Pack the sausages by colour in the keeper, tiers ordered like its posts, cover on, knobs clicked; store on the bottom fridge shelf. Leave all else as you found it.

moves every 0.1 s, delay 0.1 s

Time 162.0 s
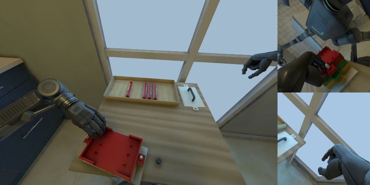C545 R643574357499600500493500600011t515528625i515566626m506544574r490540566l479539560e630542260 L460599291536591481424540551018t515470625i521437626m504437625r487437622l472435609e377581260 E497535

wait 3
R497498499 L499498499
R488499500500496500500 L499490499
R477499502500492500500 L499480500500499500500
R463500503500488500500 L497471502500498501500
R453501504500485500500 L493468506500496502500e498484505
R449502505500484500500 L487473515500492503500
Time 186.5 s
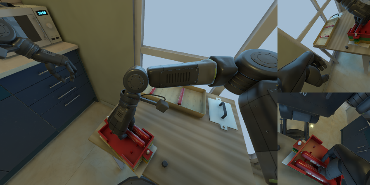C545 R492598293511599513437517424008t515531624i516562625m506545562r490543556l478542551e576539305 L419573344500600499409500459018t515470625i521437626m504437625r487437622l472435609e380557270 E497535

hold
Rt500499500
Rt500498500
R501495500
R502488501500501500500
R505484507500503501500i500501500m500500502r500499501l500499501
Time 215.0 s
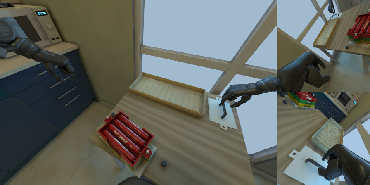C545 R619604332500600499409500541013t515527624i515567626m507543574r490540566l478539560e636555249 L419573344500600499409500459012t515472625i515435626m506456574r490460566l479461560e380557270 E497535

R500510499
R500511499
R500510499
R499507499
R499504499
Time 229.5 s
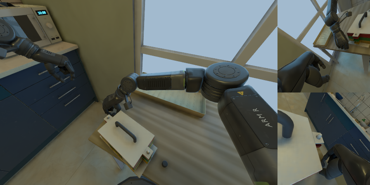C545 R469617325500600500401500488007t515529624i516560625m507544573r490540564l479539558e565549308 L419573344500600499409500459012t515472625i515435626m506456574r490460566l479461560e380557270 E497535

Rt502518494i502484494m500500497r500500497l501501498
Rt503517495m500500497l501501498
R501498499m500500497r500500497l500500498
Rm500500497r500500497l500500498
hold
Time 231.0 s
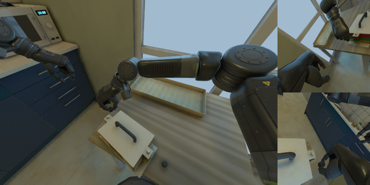C545 R469597320500600501401500488007t515531624i516560625m507545563r490542556l478541551e568537306 L419573344500600499409500459012t515472625i515435626m506456574r490460566l479461560e380557270 E497535

R503475475e503481494
R502486476e502487495
R502497482e502493497
R502503489
R502504494
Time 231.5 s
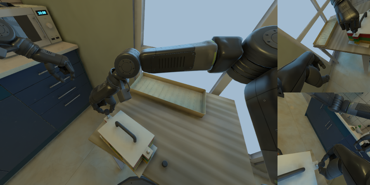C545 R470586308500600501401500488007t515531624i516560625m507545563r490543556l478541551e570527302 L419573344500600499409500459012t515472625i515435626m506456574r490460566l479461560e380557270 E497535

hold
hold
hold
R500501499
R499504499499500500500
R499507500
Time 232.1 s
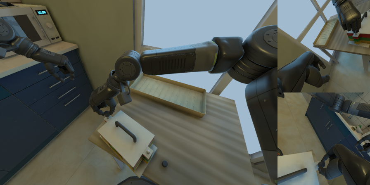C545 R470587307500600500401500488007t515531624i516560625m507545563r490543556l478541551e570527302 L419573344500600499409500459012t515472625i515435626m506456574r490460566l479461560e380557270 E497535

R500507499
R500506499
R501505498
hold
R501500499
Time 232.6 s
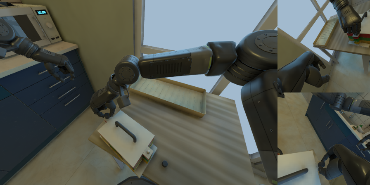C545 R469591307500600499401500488007t515531624i516560625m507545563r490543556l478541551e569529303 L419573344500600499409500459012t515472625i515435626m506456574r490460566l479461560e380557270 E497535

hold
Rt504517495i503484495
Rt503513496i502488496
Rt501504499i501496499
Rt499499500i499500500
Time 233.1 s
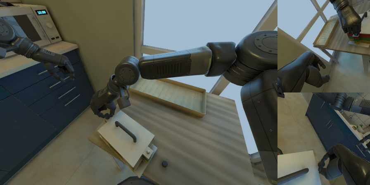C545 R469591307500600499401500488007t515531624i516560625m507545563r490543556l478541551e569529303 L419573344500600499409500459012t515472625i515435626m506456574r490460566l479461560e380557270 E497535

Rt499499500i499501500
Rt500498500i500502500
Rt500498500
Ri500502499
Ri500503500m500500502r500499501l500499501
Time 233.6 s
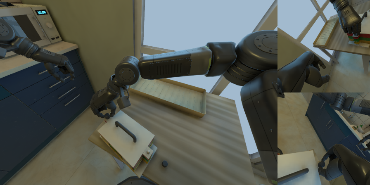C545 R469591307500600499401500488011t515528624i516563626m507545563r490543556l478541551e569529303 L419573344500600499409500459012t515472625i515435626m506456574r490460566l479461560e380557270 E497535

Rt500501500r500497503l501498503
Rt500501500m500499507r500498506l501498505
R501498499t501500500m500497506
R501494499i499501500m499499507r500500503
R501490499t500499500m499500505r500500502l500500502
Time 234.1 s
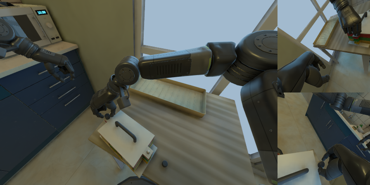C545 R469591307500600499401500488012t515528624i516566626m507544567r490540560l479539555e569529303 L419573344500600499409500459012t515472625i515435626m506456574r490460566l479461560e380557270 E497535

R502488499r500500502
R502488499r500500502l500500502
Rr500500502
R501497499m500500501r500500502l501500502
Rr500500502
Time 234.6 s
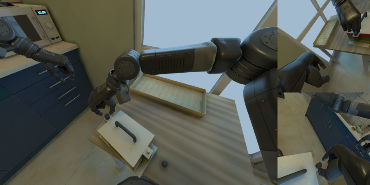C545 R470586307500600500401500488013t515527624i515567626m506543573r490540564l478539558e570527303 L419573344500600499409500459012t515472625i515435626m506456574r490460566l479461560e380557270 E497535

hold
Rt500502501i500496500
Rt500504500i501494500
Rt500505500i501494500
Rt500505500i501493500
Rt500504500i500494500
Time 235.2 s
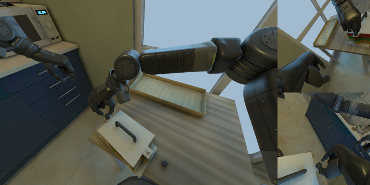C545 R470586307500600499401500488007t515530624i516562626m506543574r490540566l479539560e570527303 L419573344500600499409500459012t515472625i515435626m506456574r490460566l479461560e380557270 E497535

Rt500504500i501494500
Rt500505500i501493500
Rt500505500i501494499
Rt500505500
Rt500505500
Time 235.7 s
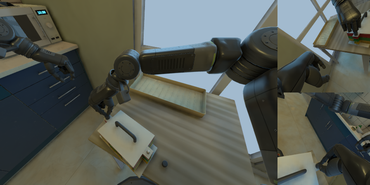C545 R470586307500600499401500488000t515537625i517552625m506543574r490540566l479539560e570527303 L419573344500600499409500459012t515472625i515435626m506456574r490460566l479461560e380557270 E497535

R501500499t500505500
R501501499t500509497i501492497m500500499r500500499l500500499
R501504499t501512496i502488496m500500497r500500497l500500497
R501506499t501504498i501494498l501500497e497499500
R501507499t501504499m500500497r500500497e498499500
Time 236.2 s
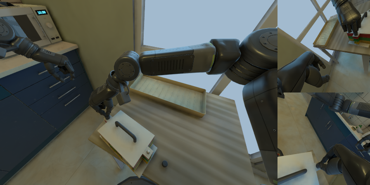C545 R469588307500600499401500488000t515541625i517551625m506543572r490540564l479539558e570528303 L419573344500600499409500459012t515472625i515435626m506456574r490460566l479461560e380557270 E497535

R501508499t501509496i501490496m500500497r500500497l500501498e499502501
R501512499500500500500t503522491i504478490m500500497e499506503
R501515500t505533483i507468482m500500497r500501497l500501498e499507503
R502517500i507469482m500500497l501501498e499508503
R501518500m500500497r500501497l501501498e497507503
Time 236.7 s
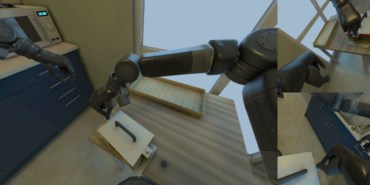C545 R469588308499600500401499489000t515539624i517548625m506543568r490541560l479540555e569528304 L419573345500600499409500459012t515472625i515435626m506456574r490460566l479461560e380558271 E497535

R501519500t504532485i506473485m500500497l500501498e499508503
Rt504530486i505475486m500501498r500501498e500508503
Rt504529487i505476487l500500499
Rt503526489i504479489
Rt503528488i504478488
Rt504529487i505476487
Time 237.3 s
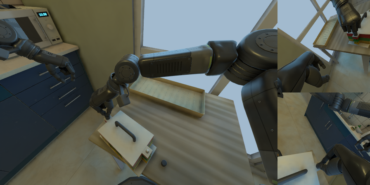C544 R469589308499600500401499489000t515539625i517548625m506544564r490542557l478541552e569528304 L419574345500600500409500459012t515472625i515435626m506456574r490460566l479461560e380558271 E497535

Rt504535482i506470482
R502518499m500500499r499501499
R502511499t505535482l500501499
R501502500t504528488i505477488
R501487500t503526489i504478489
R501473500t504525489i504479489m500500501r500500501l501499501
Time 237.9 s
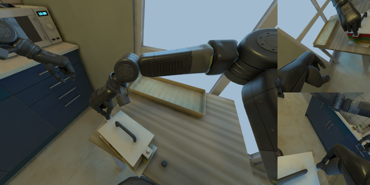C545 R469588307501600499401500488000t513541624i517548625m506544563r489543556l478542551e569528303 L419574345500600499409500459012t515472625i515435626m506456574r490460566l479461560e380558270 E497535

R502469498t503511497i501493497m500500503r500499502l501499502
R502476497t504514496i502489496m500500504r500499503l501499503
R502487499t506535482i506468481m500500501r500500501l500500501e499493497
Ri507467481m500500499r500501499l500500499e498495498
Rt504522491i503479490m500500498r500501498
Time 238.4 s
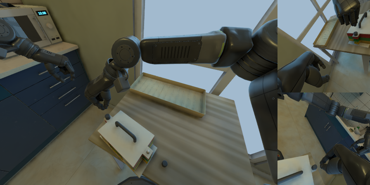C545 R470577307500600500401500488000t512543624i518549625m506544566r490542559l478541554e570523301 L419573344500600500409500459012t515472625i515435626m506456574r490460566l479461560e380557270 E497535

Rt505507498i501494498m501500500r501500500l501500500
Rt506491504i499513504m500499504r500499503l501499503
Ri499512504m500499506r500498505l501499505
Rt506493503m500499506r500499505l500499505
Rm500500505r500499504
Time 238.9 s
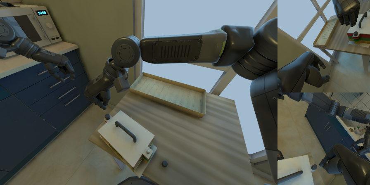C545 R469577307500600500401500488000t508548622i519543623m506544570r490541562l479540556e570523301 L419573344500600500409500459012t515472625i515435626m506456574r490460566l479461560e380557270 E497535

R501499499t506495503i500508502r500500503l500499502
Rt505495503i500509502
Rm500500501
Rt505495502i500508502r500500501
hold
Rt504495501
Ri501508502
Ri501508502l500500501
hold
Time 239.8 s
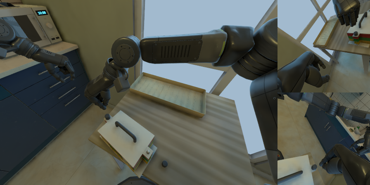C545 R469577307500600500401500488000t508546622i519544623m506543574r490540566l479539559e570523301 L419573344500600499409500459012t515472625i515435626m506456574r490460566l479461560e380557270 E497535

hold
Rt503496502
hold
Ri501508502
Ri501508502
Ri501508502
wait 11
Rt502496501
hold
hold
Ri501507502
hold
Rt502499500
Rt502500500i500505501
hold
Rt502505499i501500499l501500499
Rm500500499r500500499
Rt502502500i500503500m500500498r500500498l500501498
Rt501499501i499506502m500500499r500500499l500500499
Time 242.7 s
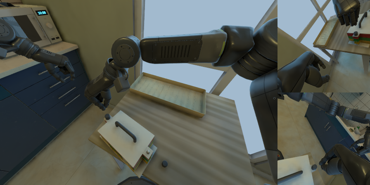C545 R469577307500600500401500488000t510543624i521546624m506543574r490540566l479539559e570523301 L419573344500600499409500459012t515472625i515435626m506456574r490460566l479461560e380557270 E497535

Ri499506501
Rt502500500m500500501r500500501l500500501
Ri500502500
Rt502500500i500503500m500500501
hold
hold
hold
Rt502501500
hold
hold
hold
hold
hold
hold
hold
hold
hold
hold
hold
hold
hold
hold
Rt503502500
hold
hold
Rt502501500
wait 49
Ri499502500
hold
Ri500502500
hold
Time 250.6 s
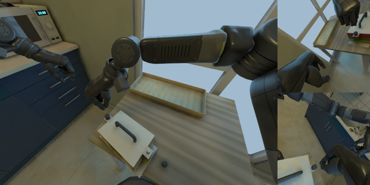C545 R469577307500600500401500488000t510541624i520548625m506543574r490540566l478539559e570523301 L419573344500600499409500459012t515472625i515435626m506456574r490460566l479461560e380557270 E497535

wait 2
R512499501500502500500i500503501 Li500499500
R524498504500503500500t502498501i500506502 Lt500503500i500496500
R538497507500504500500t502490501i499514502
R548497508500506500500t502483500i498520500 L503498498t500503500
R553497509500507500500t502484499i499517499e546504484 L511498493500502500500
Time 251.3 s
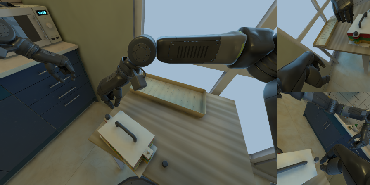C545 R481576309500600500400500493000t511536625i519555627m506543574r490541566l478539559e579524299 L419573344500600499409500459016t515474625i515432626m506457574r490460566l479461560e380557270 E497535

R553497509500506500500i499513498e545505481 L520499486500505500500
R552497509500506500500i498506499e543507479 L531499478500508500500
R552497510500506499500t501498500e541508477 L539499473500510500500
R553497510500506499500e539512476 L544498470500511500500
R553497510500506500500t501500500i499500500e536512474 L545499469500511500500
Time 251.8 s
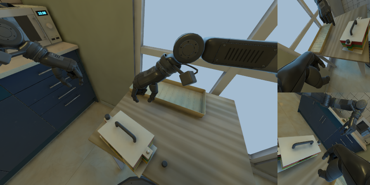C545 R510575315499600500400499506019t513523624i516571625m506543574r490541566l478539559e604527288 L433573334500600500404500471017t515475625i515431626m506457574r490460566l479461560e379559269 E497535

R554497510500507500500 L546499469500511500500
R552497510500507499500t502500500i499500500 L545499469500511499500
R552497510500506499500t501500500 L544499469500511499500
R552497510500506499500e523513474 L544499469500511500500
R553497510500506500500e520511474 L545499469500511500500
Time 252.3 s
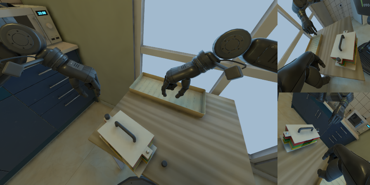C545 R538574321499600500402499518020t515523624i515571625m506543574r490541566l478539559e622535273 L458573318500600500400500491017t515475625i515431626m506457574r490460566l479461560e382560272 E497535

R553496510500506500500e517511476 L545498469499511499500
R551497510500507499500e515511477 L544499469499511499500
R547498509500506499500e511510482 L543499469500511500500
R539497507500505499500e508508486 L544499468500511500500
R528497505500503499500e505505491 L543499469500511499500
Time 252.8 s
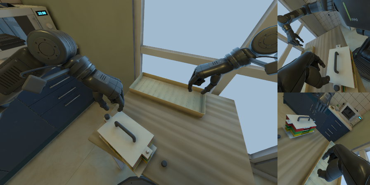C545 R566573326499600500404499529020t515523624i515571625m506543574r490541566l478539559e630542260 L482573301499600500401499512017t515475625i515431626m506457574r490460566l479461560e392559283 E497535

R514498502500502499500e502502496 L543500469500511499500
R503498500e500500500 L542499470500511499500
Re500500500 L543499469500511500500
L543499469500511500500
L542500470500511499500e543492516
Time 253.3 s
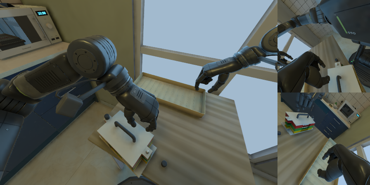C545 R571573327500600500405500532020t515523624i515571625m506543574r490541566l478539559e632543258 L506573284499600500406499533017t515475625i515431626m506457574r490460566l479461560e411556296 E497535

L539504472500510499500
L531514477500510499500
L522526483500509499500
L513539490500508499500
L506548494500508499500
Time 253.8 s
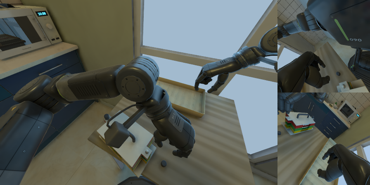C545 R571573328500600500405500532020t515523624i515571625m506543574r490541566l478539559e631543258 L523582272500600500413500550017t515475625i515431626m506457574r490460566l479461560e431557302 E497535

L503550496500508499500e503531497
L503548496500507500500
L503540496501506500500
L502528497501504499500
R499499499 L500514499500502500500
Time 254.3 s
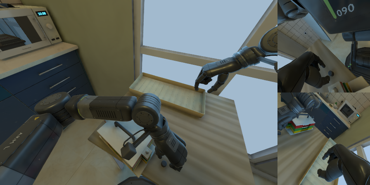C545 R571573328500600500405500532020t515523624i515571625m506543574r490541566l478539559e631543258 L526605271500600500420500560017t515475625i515431626m506457574r490460566l479461560e434573301 E497535

L499504499500501500500
hold
hold
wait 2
R498499499
R497498499
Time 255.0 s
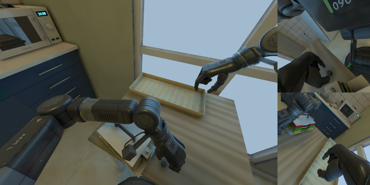C545 R571573328500600500405500532020t515523624i515571625m506543574r490541566l478539559e631543258 L526609270500600500422500562017t515475625i515431626m506457574r490460566l479461560e434576300 E497535

hold
hold
hold
L499503500
L500508500
L500511499500499500500
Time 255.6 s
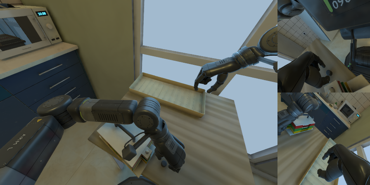C545 R570573328500600500405500532020t515523624i515571625m506543574r490541566l478539559e631543258 L526610271500600500422500562017t515475625i515431626m506457574r490460566l479461560e434576300 E497535

L499512499
L499511499
L499510499
L499505499
hold
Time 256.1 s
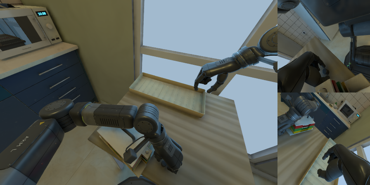C545 R570573328500600500405500532020t515523624i515571625m506543574r490541566l478539559e631543258 L526617270500600500421500561017t515475625i515431626m506457574r490460566l479461560e433580299 E497535

hold
Lt500496500i500503500
Lt500494500i500505500
Lt500494500i500506500
Lt500495500i500506500
Lt500495500i500506500
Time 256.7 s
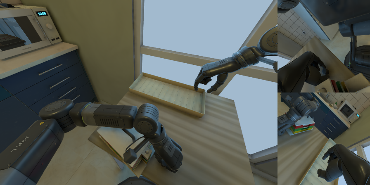C545 R570573328500600500405500532020t515523624i515571625m506543574r490541566l478539559e631543258 L526617271500600500421500561009t515470625i515436626m506457574r490460566l479461560e433580299 E497535

Lt500497499i500504499
Lt501491497i502509497m500500498r500500498l500500498
Lt502485494i503515494m500500497r500500497
Lt502482494i503516494m500500497r500500497l501500497
Li502516494m500500497r500500497
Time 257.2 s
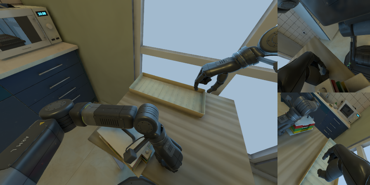C545 R570573328500600500405500532020t515523624i515571625m506543574r490541566l478539559e631543258 L526617271500600500421500561006t515468624i516439625m506457572r490460564l479461558e433580299 E497535

Lm500500497r500500497l501499497
Lm500500497r500500497
Lm500500497r500500497l500500498
Lm500500497r500500497l500500498
hold
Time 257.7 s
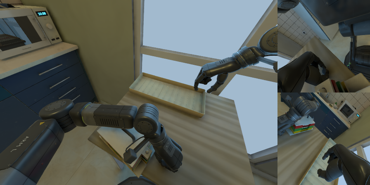C545 R570573328500600500405500532020t515523624i515571625m506543574r490541566l478539559e631543258 L526617271500600500421500561005t515468624i516439625m507456567r490460560l479460554e433580299 E497535

Lm500500497r500499498l500499498
L499497499
L499490499
L499481499m500499498r499499499l500499499
L498469499
L496459500e502475506
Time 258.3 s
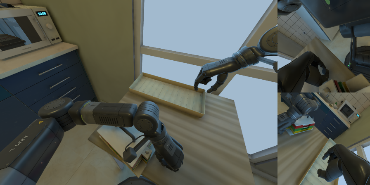C545 R570573328500600500405500532020t515523624i515571625m506543574r490541566l478539559e631543258 L526613271500600500421500561006t515468624i516439625m507456564r490459557l478459552e434578300 E497535

L495453500r500499499e501471506
L493452501e500472505
L486458502
L478467504
L470482506
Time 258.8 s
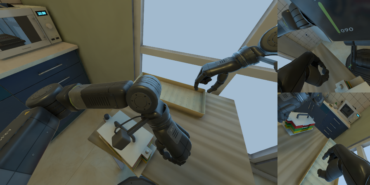C545 R570573327500600500405500532020t515523624i515571625m506543574r490541566l478539559e631543258 L522589271500600500421500561006t515468624i515439625m507455563r490458556l478458551e432564302 E497535

L467495507
L474504504
L485506502
L494504500
hold
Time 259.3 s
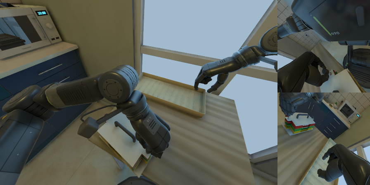C545 R570573327500600500405500532020t515523624i515571625m506543574r490541566l478539559e632543258 L510586274500600500421500561006t515468624i515439625m507455563r490458556l478458551e420565299 E497535

L499500499
hold
hold
hold
L499501499
L500504499500501500500
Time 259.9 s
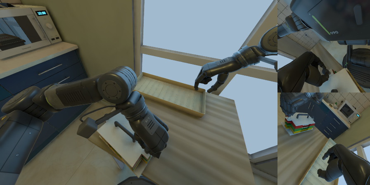C545 R570573327500600500405500532020t515523624i515571625m506543574r490541566l478539559e631543258 L509587274500600500421500561006t515468624i515439625m507455563r490458556l478458551e420565299 E497535

L500507499
L499507499
L499506499
L499505499
hold
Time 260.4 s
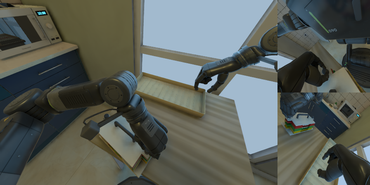C545 R570573327500600500405500532020t515523624i515571625m506543574r490541566l478539559e631543258 L509590274500600500422500562006t515468624i515439625m507455563r490458556l478458551e420567298 E497535

hold
hold
Lt501491498i501508498
Lt500499500i500501500
Lt500501500i500499500
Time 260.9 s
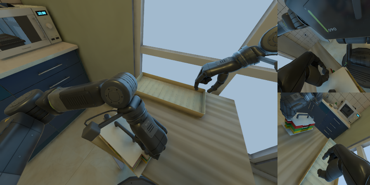C545 R570573327500600500405500532020t515523624i515571625m506543574r490541566l478539559e631543258 L509591274500600500422500562007t515468624i515438625m507455563r490458556l478458551e419568298 E497535

Lt500501500i500499500
Lt500502500i500498500
Lt500502500
Li500498499
Lm500501503r500501502l500501502
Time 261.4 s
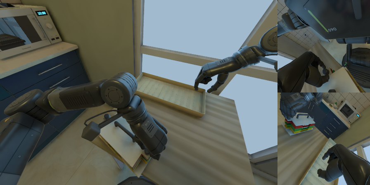C545 R570573327500600500405500532020t515523624i515571625m506543574r490541566l478539559e631543258 L509591274500600500422500562011t515471624i515436626m507455563r490458556l478458551e419568298 E497535

Lt500501500i500499500m500502505r500501504l501502503
Li500499501m500502507l501503504
L499497499m500500504r500501506l501501505
L499492499m500500503
L499488499m500500502r500501505l500500503
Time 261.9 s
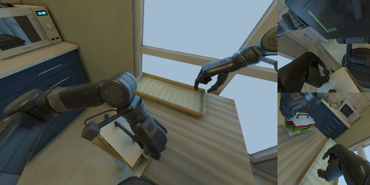C545 R570573327500600500405500532020t515523624i515571625m506543574r490541566l478539559e631543258 L509591274500600500422500562012t515472624i515434626m507457569r490459562l479461557e420568298 E497535

L499488499r500500502
L499491499m499500502r500500502l500500502
L499495499m499500502
Lm500500502
Lt500501500m500499502
